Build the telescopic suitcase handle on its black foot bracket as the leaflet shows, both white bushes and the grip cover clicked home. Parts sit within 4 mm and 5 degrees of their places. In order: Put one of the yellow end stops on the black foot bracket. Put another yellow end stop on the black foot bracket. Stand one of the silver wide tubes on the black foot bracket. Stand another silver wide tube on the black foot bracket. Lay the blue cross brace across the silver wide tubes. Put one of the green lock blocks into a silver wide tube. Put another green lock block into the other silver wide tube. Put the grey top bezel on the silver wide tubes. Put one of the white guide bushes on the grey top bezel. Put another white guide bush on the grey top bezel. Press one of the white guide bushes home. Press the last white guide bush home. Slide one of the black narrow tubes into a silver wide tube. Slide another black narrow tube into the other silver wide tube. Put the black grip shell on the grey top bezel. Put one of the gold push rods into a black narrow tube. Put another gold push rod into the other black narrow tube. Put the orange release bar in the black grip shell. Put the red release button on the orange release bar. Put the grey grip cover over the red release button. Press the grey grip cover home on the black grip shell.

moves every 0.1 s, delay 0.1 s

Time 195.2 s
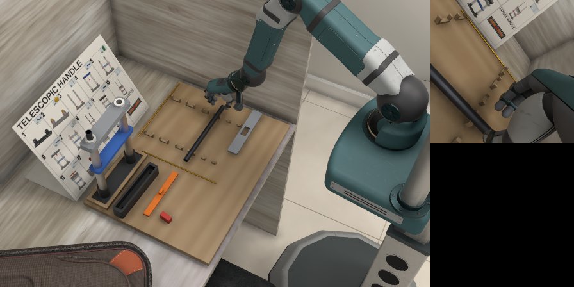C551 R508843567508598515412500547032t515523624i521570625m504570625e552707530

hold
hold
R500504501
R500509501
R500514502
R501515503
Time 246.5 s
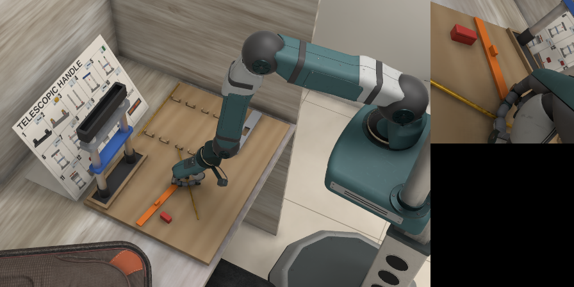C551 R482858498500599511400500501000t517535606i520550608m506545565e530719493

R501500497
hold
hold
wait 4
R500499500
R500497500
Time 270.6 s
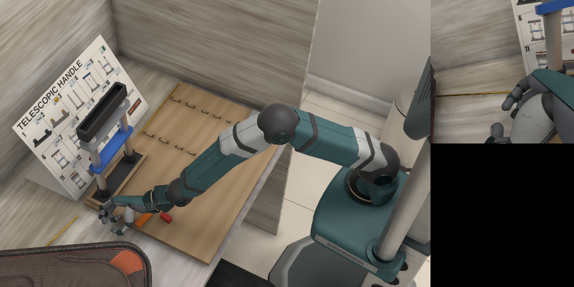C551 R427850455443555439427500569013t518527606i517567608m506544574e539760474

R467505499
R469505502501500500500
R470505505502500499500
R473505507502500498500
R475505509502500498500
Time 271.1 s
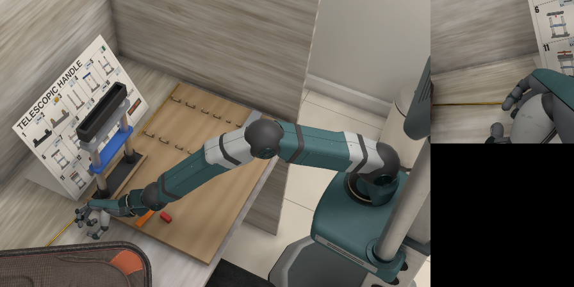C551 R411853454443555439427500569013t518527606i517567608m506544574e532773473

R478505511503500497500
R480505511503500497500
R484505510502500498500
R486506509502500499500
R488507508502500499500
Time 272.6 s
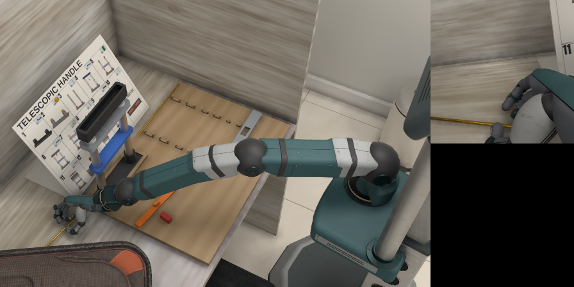C551 R394859462447564444427500569013t518527606i517567608m506544574e526795476

R500508500500500499500t500502499i500498499m500500499
R500508500t500502499i500497499m500500497
R500505500t500500501i500499500m500500501
Rt500501500i500499500m500500501
Rt500499501i500501501
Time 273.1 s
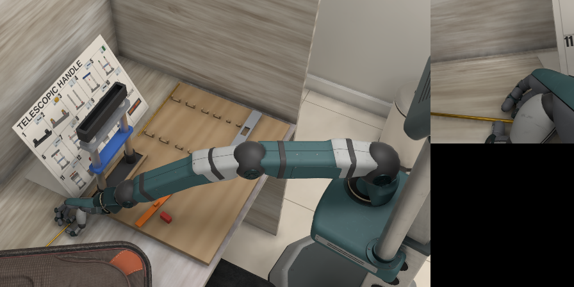C551 R394862462448564444427500569009t518530605i518564607m506544572e526797476

R500503500500500500500t500504500i501496500m500500502
hold
Rt500504500i500495500
Rt500503500i500496500
Ri500496500
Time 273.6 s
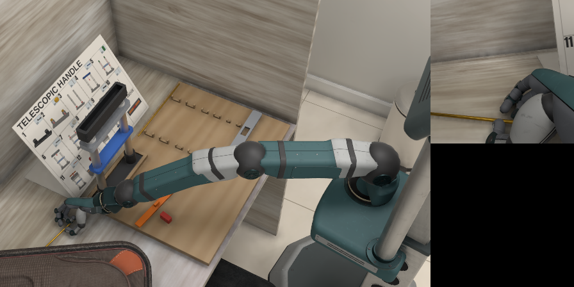C551 R394862462448564444427500569004t518533606i518561607m506543573e526797476

Rt500498500i501495500
Rt500496500i501495500
Ri501495500
Ri500495500
Rt500503499i500499499m500501501
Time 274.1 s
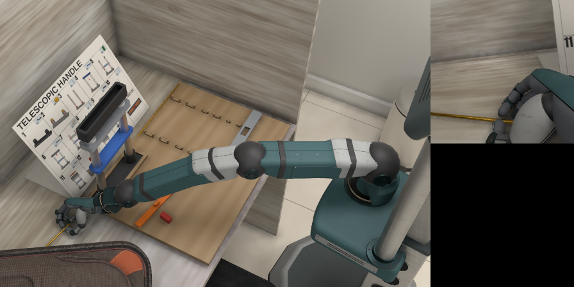C551 R394862462448564444427500569002t518531606i519554608m506543573e526797476

Rt500505499i500499499m500501498
Rm500500497
R501503499t500503499i500498499m500500497
Rt500503500m500500497
Rt500502500m500500497
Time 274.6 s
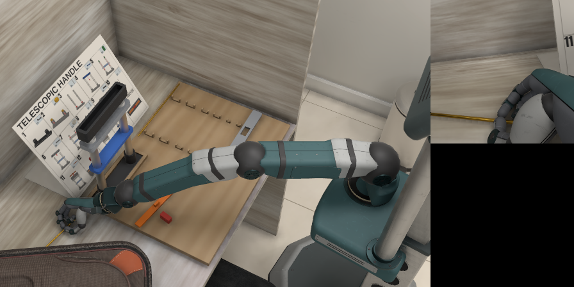C551 R394862462448564444427500569000t518536605i519551606m507543570e526798476

Ri500499500m500500497
Rt500503499i500499500m500500497
Rm500501498
Ri500499501
R501502500
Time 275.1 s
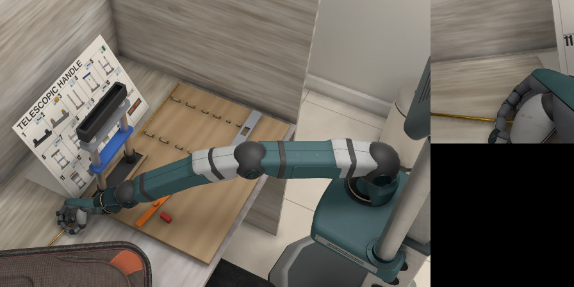C551 R394862462447564444427500569000t517536606i520550606m507544566e526797476

R503502499
R506502498t501504499i500499500
R510503497499500501500
R512503497i500498500
R513503497
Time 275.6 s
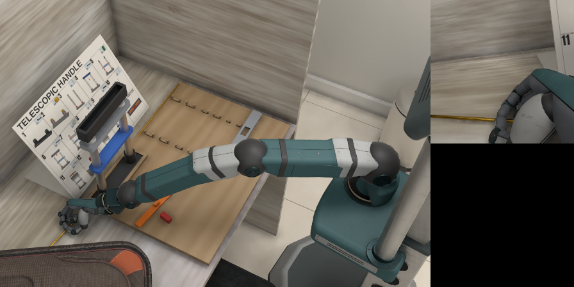C551 R396862461447563444427500569000t518538606i520549606m507544565e526794476

R514503497500499499500
R512503497t500503499
R507504497
hold
hold
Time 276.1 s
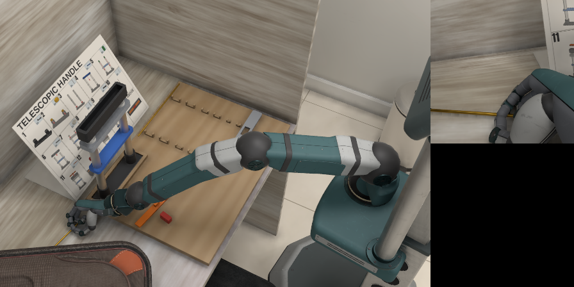C551 R402862460447563443427500568000t517538606i520549607m507544565e527787475

R500500500500500500500
hold
hold
hold
Ri500499499
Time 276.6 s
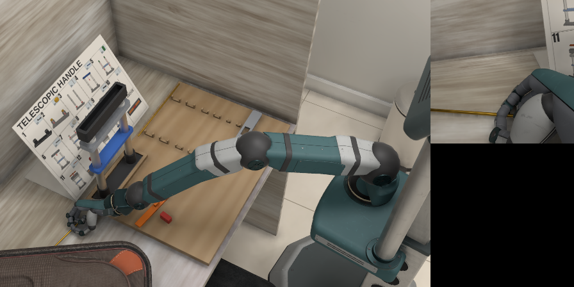C551 R402862460447563443427500568000t517538606i520549607m507545565e528786475

Rt500502499i500500499
Rt501501500i500501501m500500501
R500498499t501491509i498511510m500499503
R500496499t497474517i496530518m500499505
R500493498501499499500t497466516i496540516m500501505
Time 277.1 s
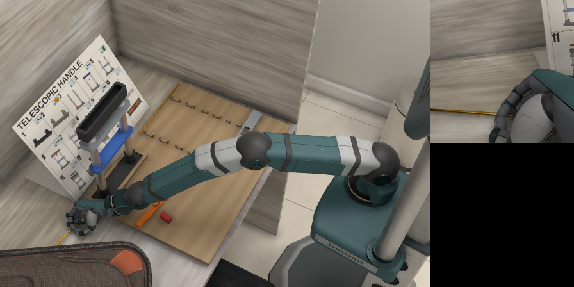C551 R402862460447563443427500568000t518537608i519551609m507544566e528786475

R500493497t499473509i497537509m500500506
R500494497502498498500t500480503i498529501
R501494498503498497500t501487500i499517498
R501493499504497496500t499496500i500504499
R501494499505497496500t498502500i500494501
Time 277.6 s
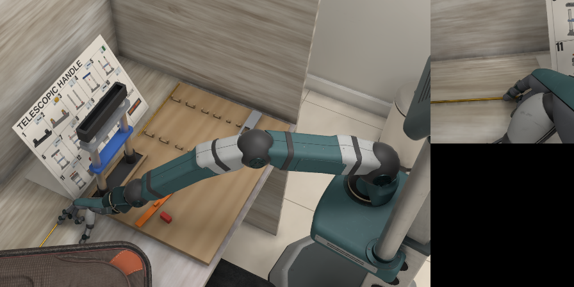C551 R402858459450566444425500566058t517499625i515600625m507544574e528783475

R501495498506496496500i500491501
R501496499506496496500
R501496499505496496500
R501496499505496495500
R501496499505496495500
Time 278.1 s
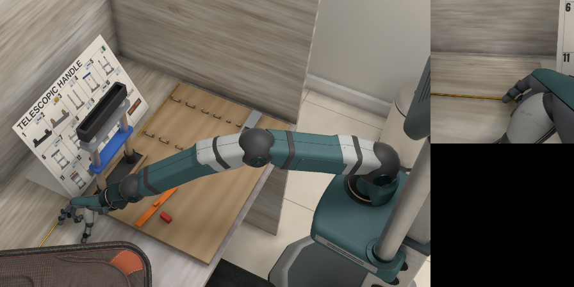C551 R403856458459575448421499562052t515501625i515592625m507544574e529782475

R502497499505496496500
R502497500505496496500
R502496500506495496500
R502498501506495497500
R503498501505495497500
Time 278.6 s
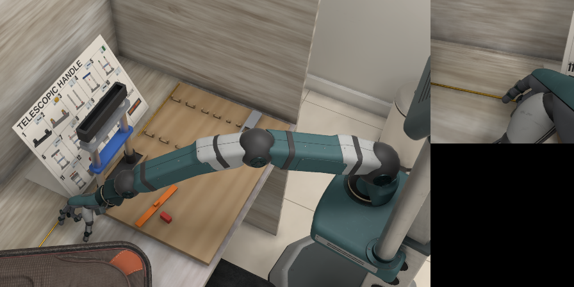C551 R404855458468582453417500555052t515501625i515592625m507544574e529782475

R503498501505495497500
R503498501505495497500
R503499501505495497500
R503498501505495497500
R504498501505495497500
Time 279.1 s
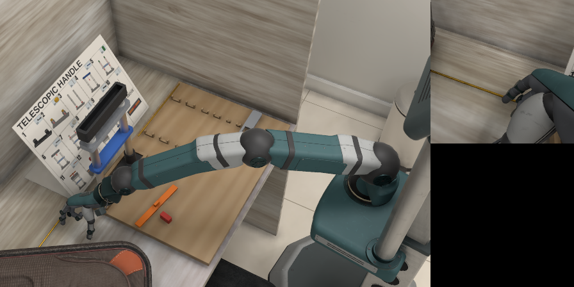C551 R406854459477588459412499548052t515501625i515592625m507544574e529782475

R503498501505495498500
R503498501505495498500
R503498501505495497500
R502499500504496497500
R501499500
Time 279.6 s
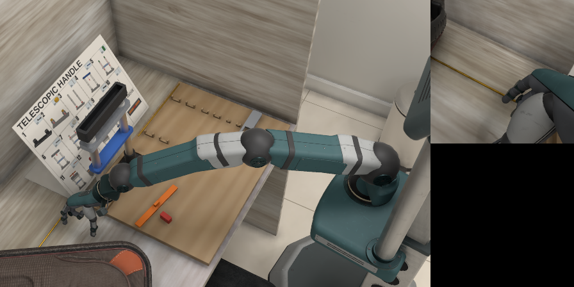C551 R407853460484592465408500540052t515501625i515592625m507544574e529783475

R501500500501499500500
hold
hold
R499499498498502500500t500498500i500502500
R499499497496504501500t501487499i501513499
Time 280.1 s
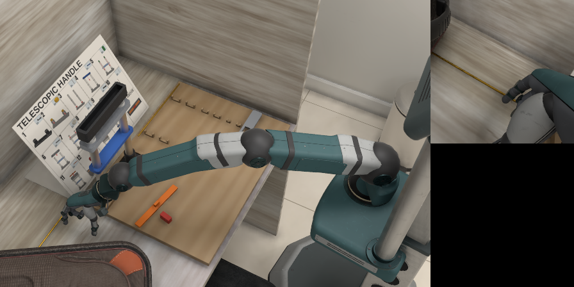C551 R408853460486593467407500538052t515501625i515592625m507544574e528783475

R496499496493507503500
R493500496490509505500
R490501496489510506500
R488501497489510507500t500499500
R487502499489509507500
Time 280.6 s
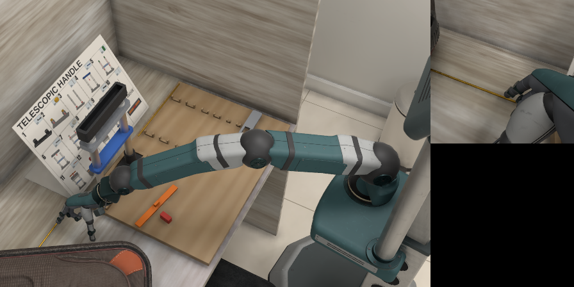C551 R405853458476587457413500549071t516488623i516605624m507544574e528783474

R487503500489509507500
R488505501490508507500
R489504502490507508500
R492504502492506506500
R494503502494504504500
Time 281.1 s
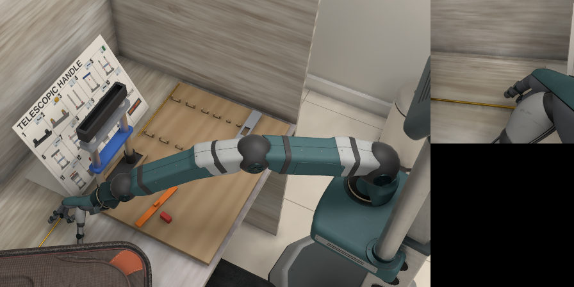C551 R398854457459574447421500562071t516488623i516604624m507544574e527789474

hold
R499501501499501501500
R500499500500500501500
hold
hold
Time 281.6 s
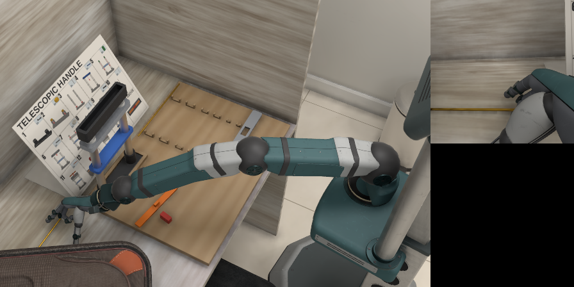C551 R396855457454570445424500565071t516488623i516604624m507544574e527791474

hold
R500503500
R500506501
R499509501
R499509501
R500508500
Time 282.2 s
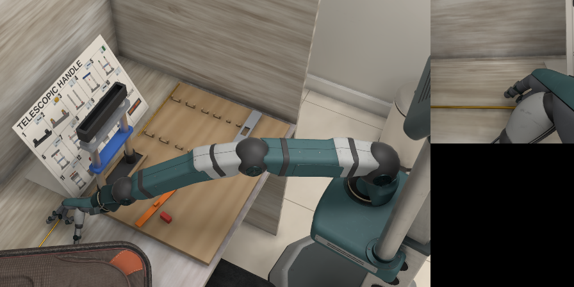C551 R396857457454570445424500565071t516488623i516604624m507544574e526792474

R501506500
R502503499
R505501499
R507500498499500501500
R509500498
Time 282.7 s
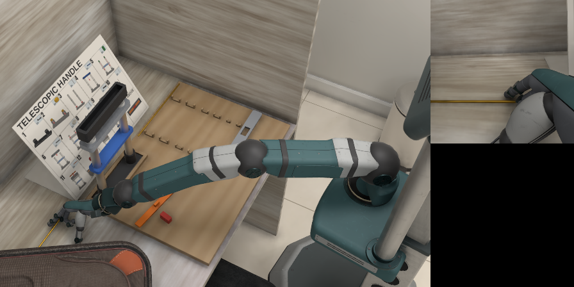C551 R397860457454570445424500565071t516488623i516604624m507544574e526793474

R510500497
R510500497
R511499497
R511500498500499499500
R511499498501499499500
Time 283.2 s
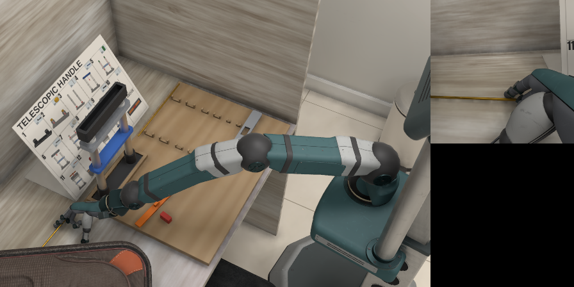C551 R401860456453569444423500564071t516488623i516605624m507544574e528785474

R511500498502498498500
R511499498502498498500
R511499498502498498500
R511499498503498498500
R511500499504497497500
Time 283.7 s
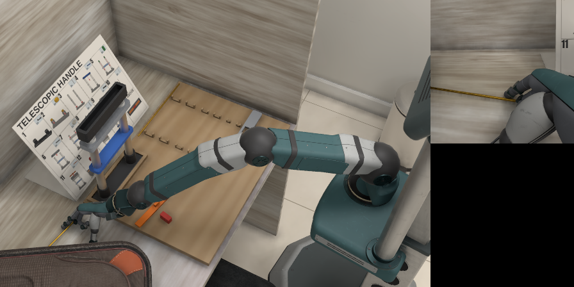C551 R407859455456571445422500562071t516488623i516605624m507544574e530779473

R511499499504497497500
R511499499504497497500
R511499499504497496500
R511499500504497496500
R511499500504497497500
